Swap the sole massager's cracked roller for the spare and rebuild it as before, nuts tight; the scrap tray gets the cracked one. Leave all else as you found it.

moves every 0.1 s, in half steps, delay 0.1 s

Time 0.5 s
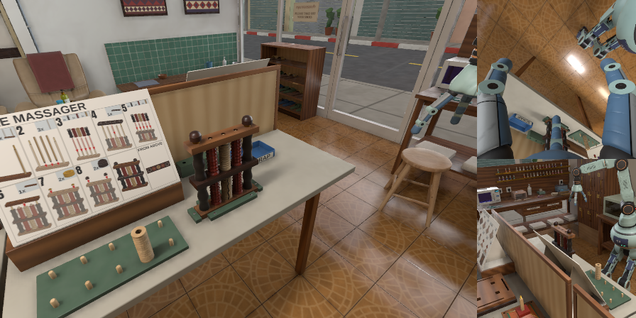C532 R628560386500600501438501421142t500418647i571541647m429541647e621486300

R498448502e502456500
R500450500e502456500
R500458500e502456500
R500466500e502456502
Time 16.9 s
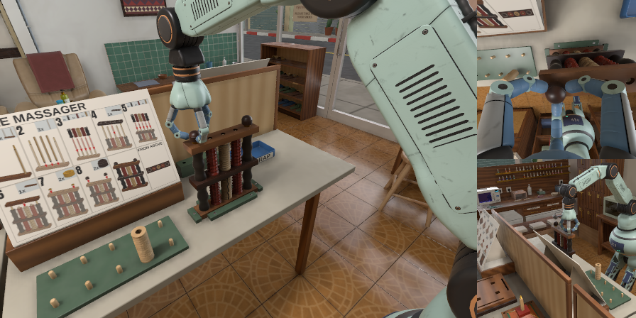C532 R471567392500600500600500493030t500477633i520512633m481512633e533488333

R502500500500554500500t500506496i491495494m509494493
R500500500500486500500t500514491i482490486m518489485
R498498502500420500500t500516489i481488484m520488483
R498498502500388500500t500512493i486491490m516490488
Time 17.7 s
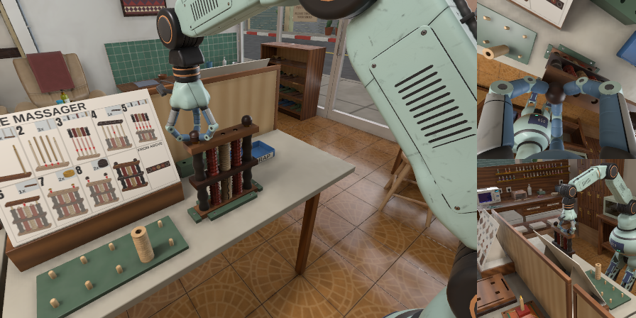C532 R471568392500600501572500569025t500478632i517511631m483511632e532489333

R498498498498382500500m521486482
R498498498498384500500t500516489i481487484
R498498498500386500500i482487485m520487483
R500498498500384500500
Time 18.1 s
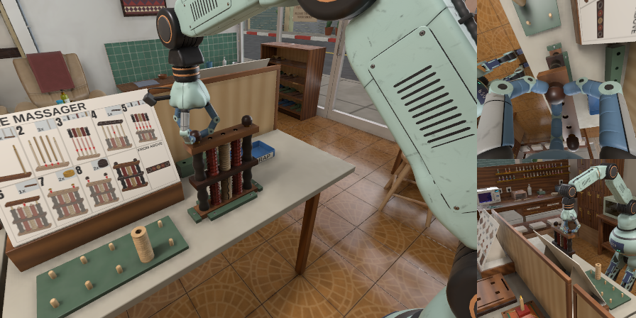C532 R471568392500600500504500600025t500478632i517511631m482511632e532489333

R500498498500382500500t500515490i483488487m519487485
R500498498500382500500i484488487
R500498498500384500500m518488485
R500498498500384500500t500514490
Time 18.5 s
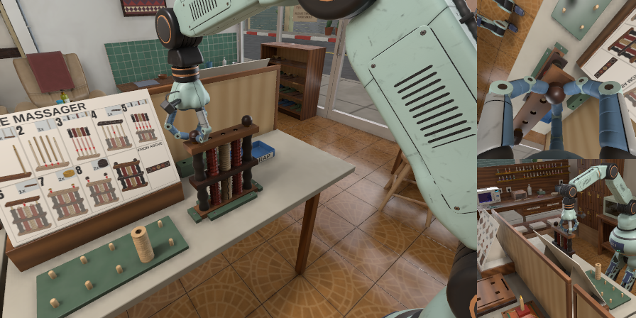C532 R471567391500600500419500559025t500478632i517510631m483511632e532489333

R502498498500382500500
R502498498498384500500i485489488m517488486
R502498498498384500500
R502498500500382500500
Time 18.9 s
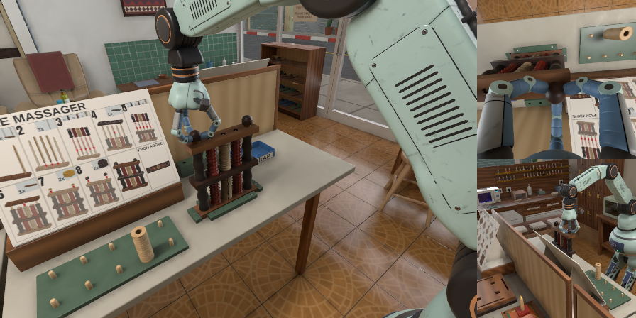C532 R471567391500600500401500486025t500478632i517510631m483510632e532488333

R502498500500384500500
R502498500500384500500
R502498500498384500500
R502498502498384500500
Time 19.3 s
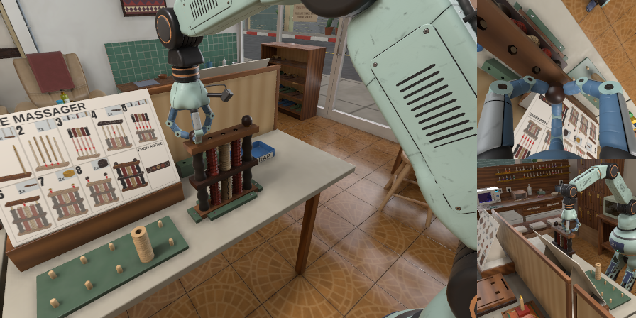C532 R471567391500600500457500410025t500478632i517510631m483510632e533488332

R502498502500384500500t500511493i488491492m514490490
R502498502500382500500t500504498i496497498m505496497
R502498502500392500500t500499500i501500500m499500500
R500498502500432500500t500497500i503502500m497502500
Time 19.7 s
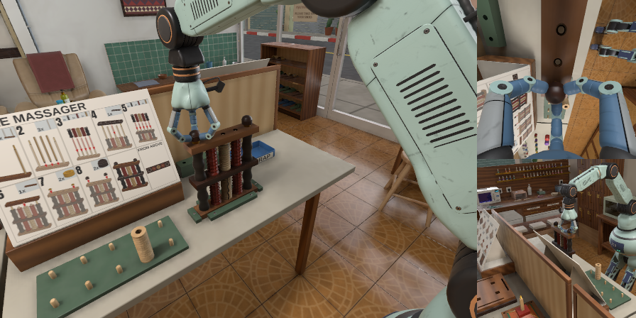C532 R472567391500600501539501408026t500477632i517511632m482510632e533488332

R500498500500474500500t500495500i504502500m497503500
hold
Rt500498500m498501500
Ri502501500
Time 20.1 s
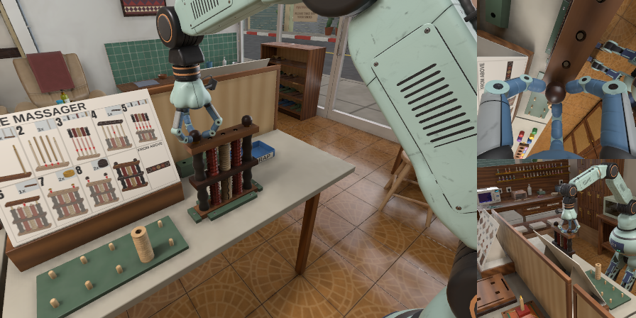C532 R472567391500600501550501413036t500473632i521513632m478513632e533488332

hold
R500502500t500501500i502500501m499500500
Ri501500501
R500502500
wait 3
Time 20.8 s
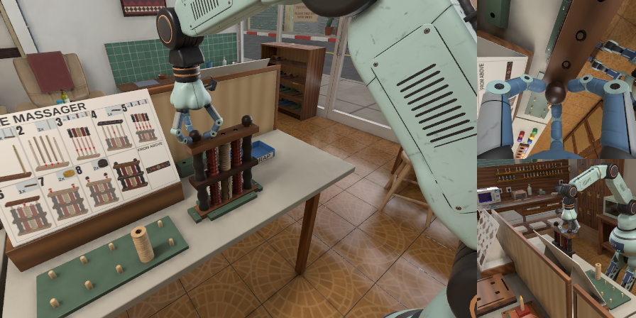C532 R472567391500600501549501413036t500474632i523513633m477513632e533488332

R500500500500548500500
R500500498500594500500
R500500498500612500500
R498500498500612500500
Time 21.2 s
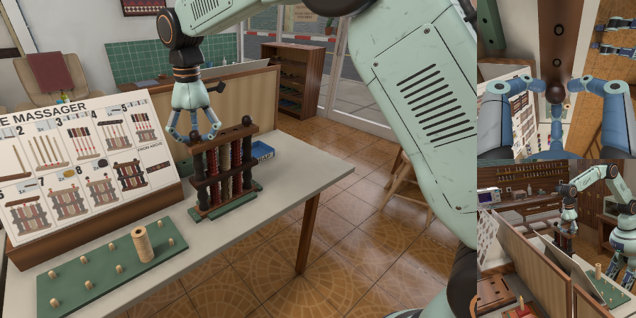C532 R471567391500600500496500400036t500474632i523513633m477513632e533488332

R498500500500612500500
R498500500500612500500
R498500500500612500500
R498500500500612500500
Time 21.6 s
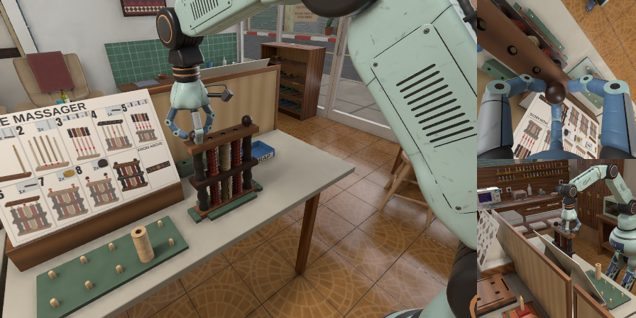C532 R471567391500600500423500436036t500474632i523513633m477513632e533488332

R498500500500612500500
R500500500500610498500
R500500500500610498500
R498500502502612500500
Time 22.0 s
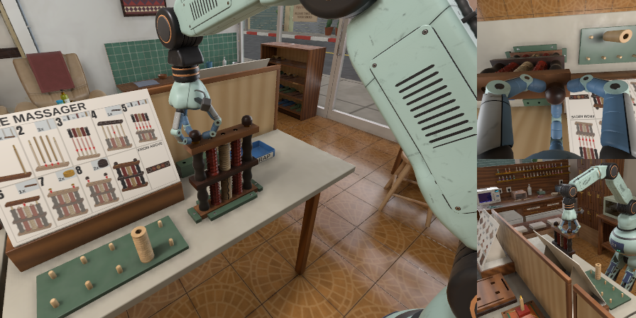C532 R471567391500600500400500504036t500474632i523513633m477513632e532488333

R498500502502614500500
R500500500500612500500
R500500500500612500500
R500500502500612500500
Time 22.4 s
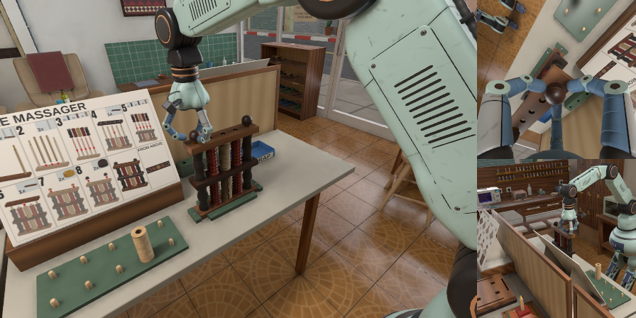C532 R471567391500600500437500578036t500474632i523513633m477513632e532489333

R500500502500612500500
R502500502500612500500
R502500502502612500500
R502500502502612500500
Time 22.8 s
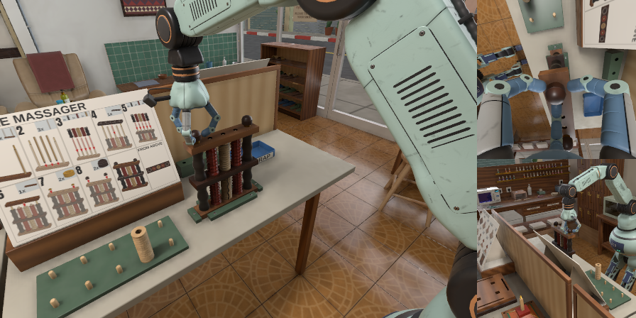C532 R471567392500600500516500599036t500474632i523513633m477513632e532489333

R500500500500612500500
R500500500500612500500
R502500500502612500500
R502500500502612500500t500505500i496497500m504498500
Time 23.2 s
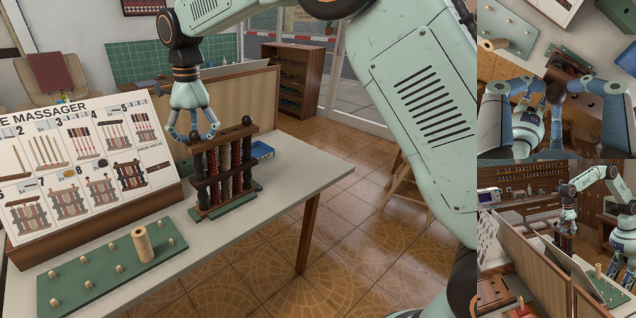C532 R471567392500600500585500553036t500474632i523513633m477513632e532489333

R502498498500612500500
R502500500500608500500i496498500m504498500
R500500500500588500500t500499500i499500500m500499500
R500500500500556500500t500502498i496498497m504498497
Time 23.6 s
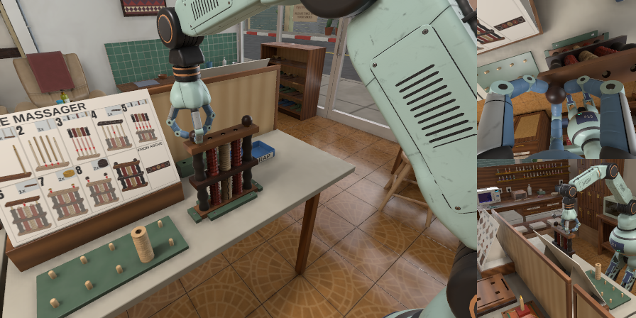C532 R471567392500600500597500476029t500477633i519511633m481511633e533488333

R500500500500486500500t500505497i492496495m508495495
R500500500500418500500i492495495m509495495
R498498500500388500500t500503498i495497497m506497497
R498498500500382500500t500504498i494496496m507497496
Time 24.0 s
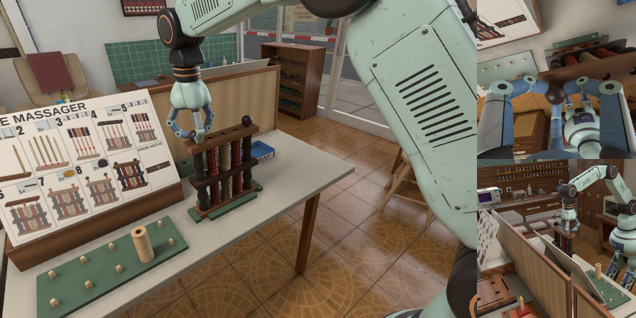C532 R471568392500600500600500500026t500478632i518510631m482510632e533488333

R498498500500384500500t500505497i493496495m508496495
R498498500500384500500t500506497i492495495m509495495
R498498500498384500500
R498498498498384500500
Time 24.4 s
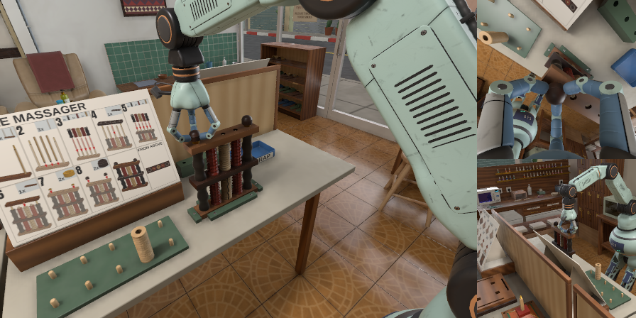C532 R471567392500600501565500576026t500478631i517510631m482510632e532489333

R498498498500382500500
R498498498500382500500
R500498498500382500500
R500498498498382500500
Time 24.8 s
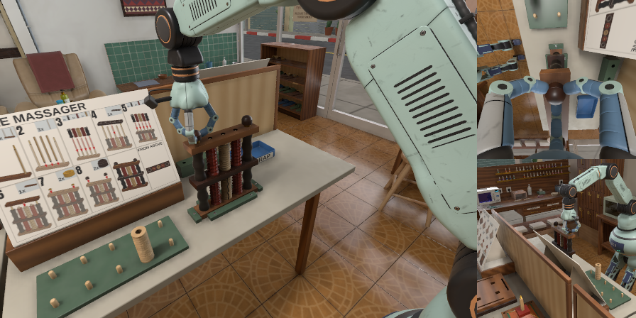C532 R471567392500600501482500598026t500478632i517510631m482510632e532489333

R500498498498384500500
R500498498500384500500
R500498498500384500500
R500498498498384500500
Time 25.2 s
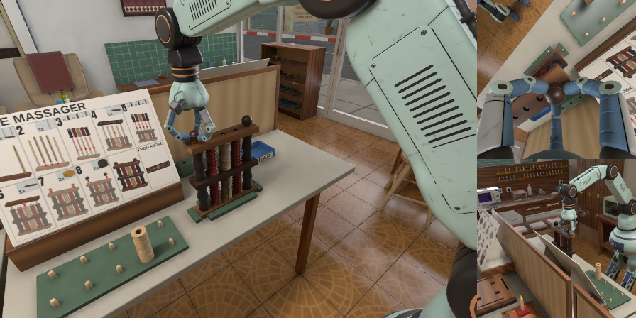C532 R471567391500600501413500549026t500478632i517510631m482510632e532489333

R502498498498384500500
R502498498500384500500
R502498500500382500500
R502498500498382500500
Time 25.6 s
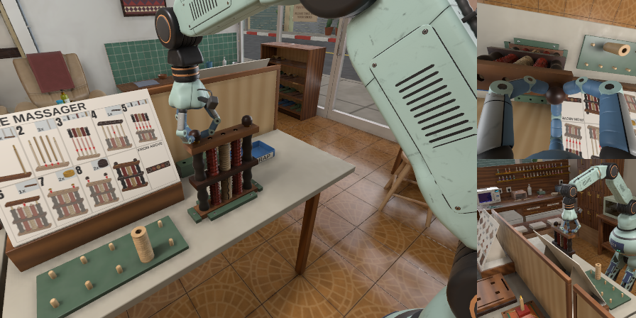C532 R471567391500600501406500465026t500478632i517510631m482510632e533488332

R502498500498382500500
R502498500500386502500
R502498500500384502500
R502498500500382500500t500505497i495496497m507497496
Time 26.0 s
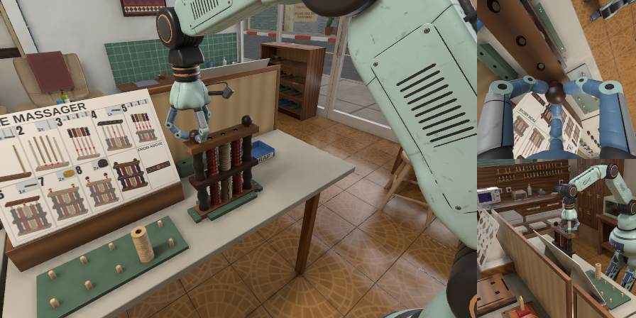C532 R471567391500600501466500406026t500478632i517510631m482510632e533488332

R500498502500382500500t500502499i498499499m502499499
R500498502500400500500t500499500i501501500m499500500
R500498500500480500500t500497500i502502500m497501500
R500500498500568500500t500496500i503502500m497502500
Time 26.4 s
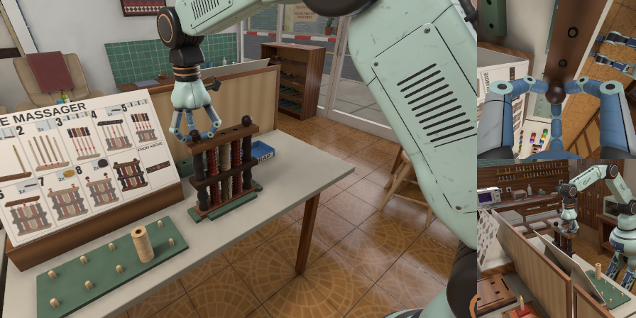C532 R471567391500600501539501408028t500477632i518511632m480511632e533488332

R500500498500608500500
R500500498500616500500i502501500
R498500498500616500500i502501500m499501500
R498500500500618498500
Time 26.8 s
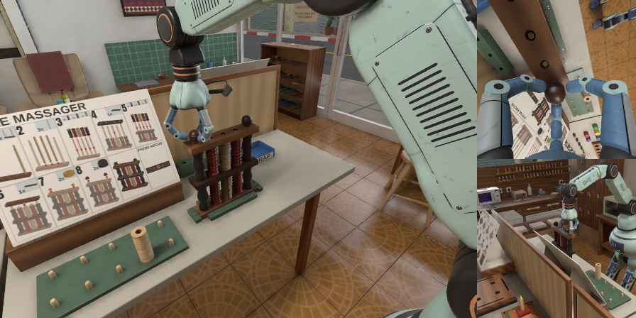C532 R471567391499600501453500412035t500474632i521513632m478513632e533488332

R498502500500618498500t500500501
R498502500500616500500i501500501
R498500500500614500500
R498498500502616500500
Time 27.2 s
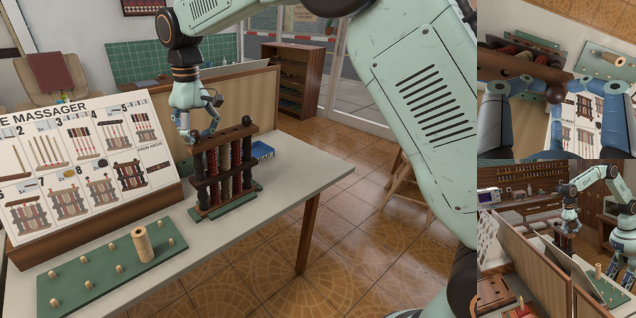C532 R471567391500600500402500480036t500474633i523513633m478513632e532488332

R498500502502616500500
R500500502500616500500
R500500502500618500500
R500500502500616500500
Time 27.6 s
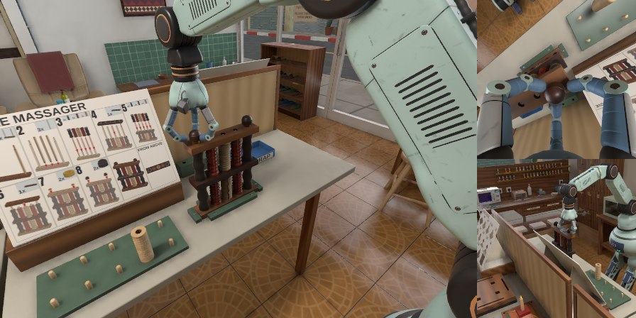C532 R471567391500600500422500563036t500474633i523513633m478513632e532489333

R500500500500614500500
R500500502500614500500
R500500502502616500500
R502500502502616500500
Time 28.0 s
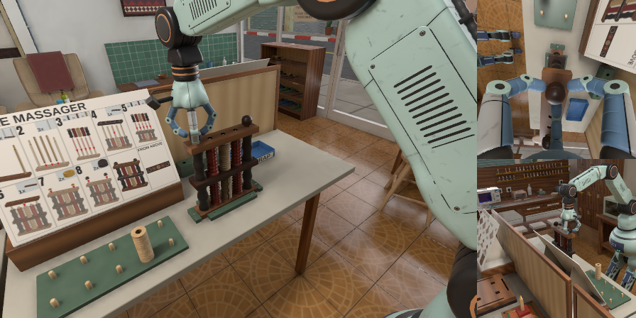C532 R471567392500600500498500600036t500474633i523513633m478513632e532489333

R502500500500618500500
R502500500500616500500
R500500500500616500500
R502500500502616500500
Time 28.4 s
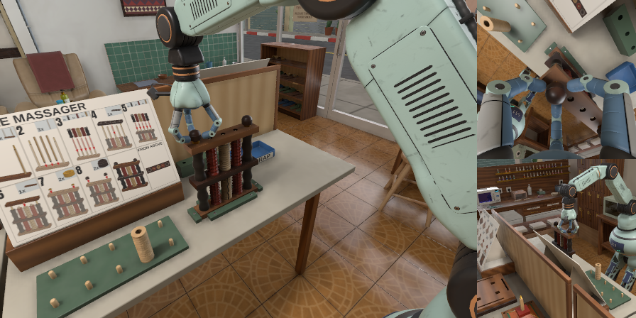C532 R471567392500600500575500566036t500474633i523513633m478513632e532489333

R502500500502616500500
R502500500500618500500t500505500i495498500m504498501
R500500500500618500500
R500500500502610500500t500505500i495497500m504498500
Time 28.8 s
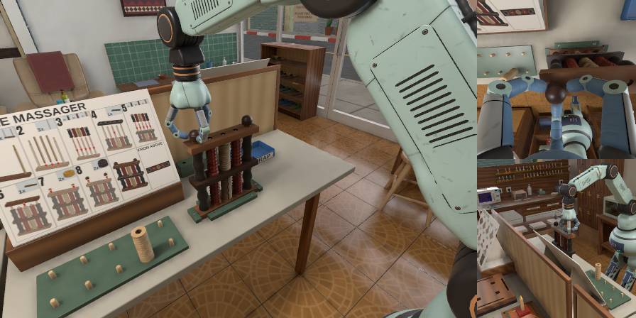C532 R471567392500600500600500495032t500476633i521512633m479512633e533488333

R502500500502568500500t500500499i498499499m502499499
R502500500500524500500t500502497i495497496m505496496
Rt500506496i491495494m509494494
Rt500507496i491495494m509494493
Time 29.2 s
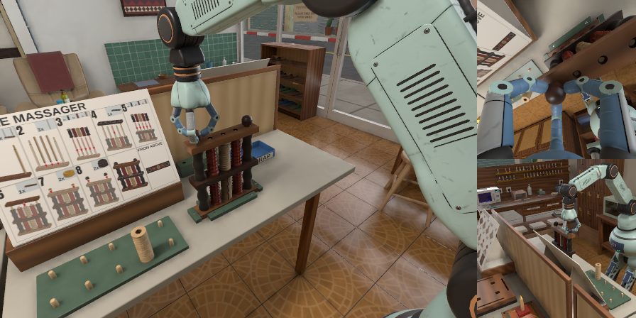C532 R472567392500600500589500455026t500478632i517510631m482511632e533488333

hold
hold
R500496500
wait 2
R498496500500450500500
R498496500500402500500
R498496500498386500500
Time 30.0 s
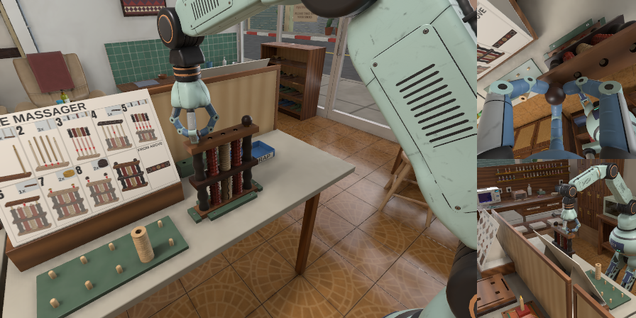C532 R471567392500600501595500469026t500478632i517510631m482511632e533488333

R498496500498384500500
R498496500500382500500
R500496498500382500500
R500496498500384500500
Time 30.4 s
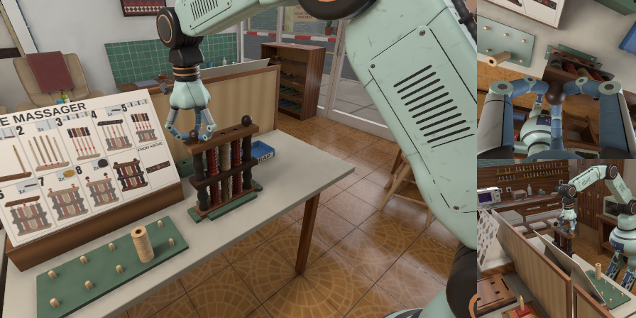C532 R471567392500600501579500561026t500478632i517510631m482511632e532489333

R498496498500384500500
R498496498498384500500i493495495m508494494
R500496498498382500500
R500496498500384500500
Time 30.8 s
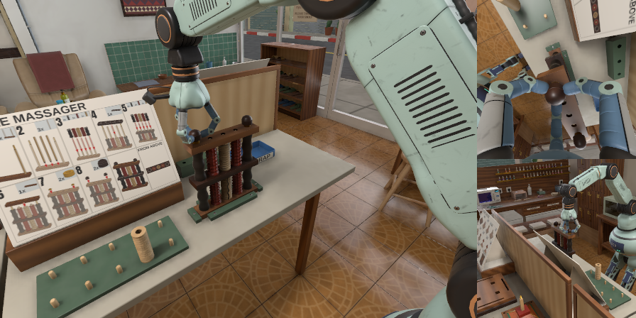C532 R471567392500600500515500599026t500478632i517510631m482511632e532489333

R500496498500384500500
R500496498500384500500
R502496498500384500500
R502496498500384500500
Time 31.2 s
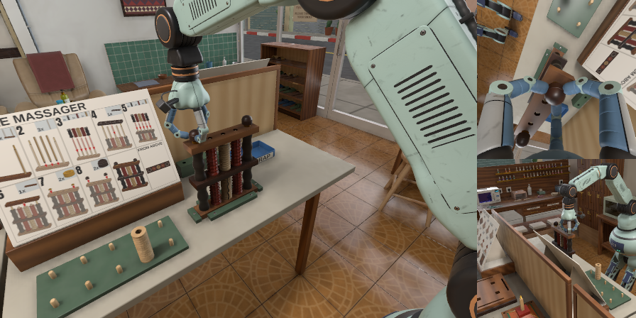C532 R471567391500600501434500575026t500478632i517510631m481510632e532489333

R502496498498384500500i494495496
R502496498498382500500
R502496500500382500500
R502496500500384500500
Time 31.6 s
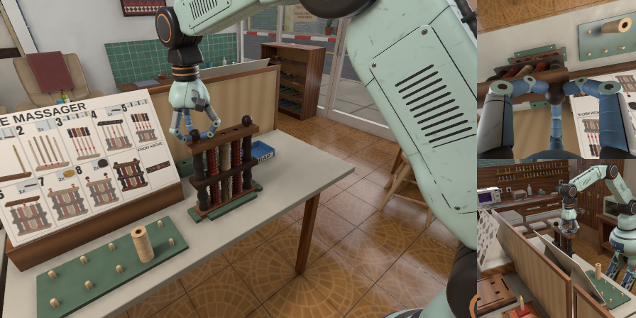C532 R471567391500600500400500497026t500478632i517510631m481510632e533488333

R502496500500384500500
R502496500500382500500
R502496500500384500500
R502496500500384500500
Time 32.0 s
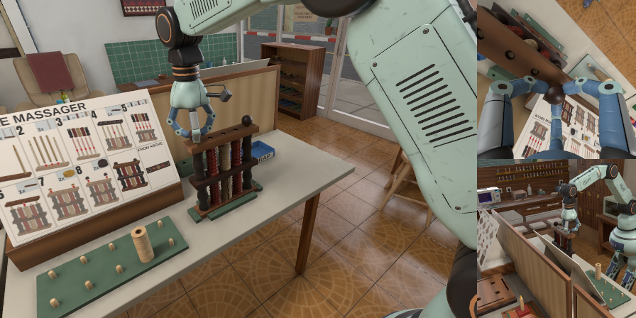C532 R471567391500600500448501415026t500478632i517510631m482510632e533488332

R500496500498384500500t500505497i495497497m506495496
R500496500498384500500t500502499i498499499m502498499
R500496502500398502500t500499500i501500500m499501500
R500496500500476502500t500497500i503501500m497502500
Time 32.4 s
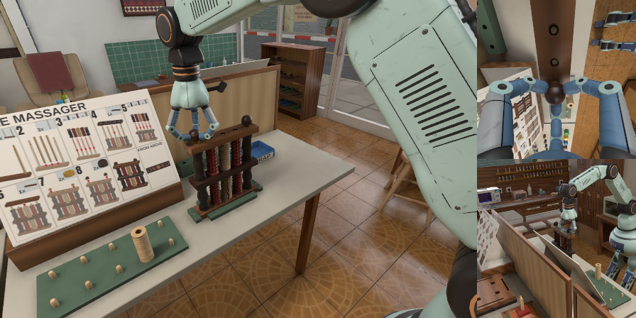C532 R471567391500600500530500405027t500477632i517510632m481510632e533488332

R500498498500562500500t500496500i503502500
R500502498500602500500
R500502498500610500500i502502500m499501500
R500500498500612498500i502501500m499501500
